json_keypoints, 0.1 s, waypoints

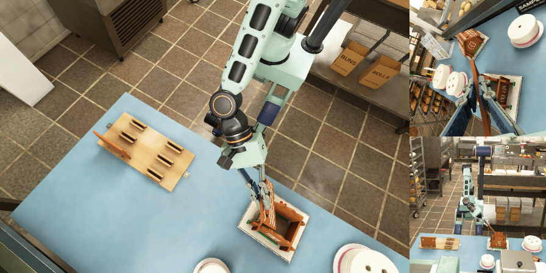R 589 178 242, 45 69 -56, 38 -72 -58, 6. Base. Camera 729 46 819, -36 -14 -92, -48 88 5
{"arm": {"points": [534.6, 94.4, 309.5, 583.7, 187.2, 249.9, 593.8, 168.4, 234.7]}, "base": [0.0, 0.0, 0.000]}

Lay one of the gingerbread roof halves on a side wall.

{"arm": {"points": [533.3, 120.6, 309.8, 588.2, 209.8, 250.4, 594.5, 195.4, 238.0]}, "base": [0.0, -0.8, 0.000]}
